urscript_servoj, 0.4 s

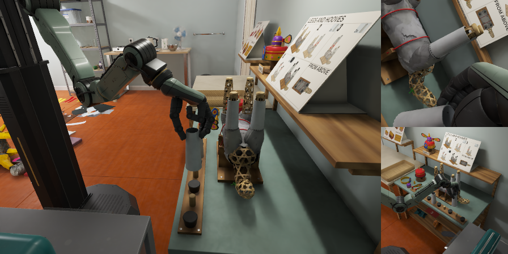R joints 31 32 91 15 -83 -52, 693 -315 259, 12 -35 -93, 95 30 1, 34, tips 19 29 148, 31 83 150, 8 82 150, -14 51 69. Torso joints 658. Base. Camera 759 -864 544, -12 89 -43, 99 11 -3
servoj([0.5469, 0.5548, 1.5823, 0.2669, -1.4410, -0.9125])
rq_move(179)
set_thumb([0.019, 0.029, 0.148])
set_index([0.031, 0.083, 0.150])
set_middle([0.008, 0.082, 0.150])
set_ring([-0.014, 0.051, 0.069])
set_torso([0.658])
set_base([0.000, 0.000, 0.0000])

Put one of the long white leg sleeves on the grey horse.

servoj([0.4533, 0.6073, 1.7359, 0.2731, -1.6499, -0.8604])
rq_move(211)
set_thumb([0.021, 0.038, 0.146])
set_index([0.030, 0.077, 0.149])
set_middle([0.008, 0.079, 0.149])
set_ring([-0.014, 0.051, 0.068])
set_base([0.000, 0.000, 0.0002])
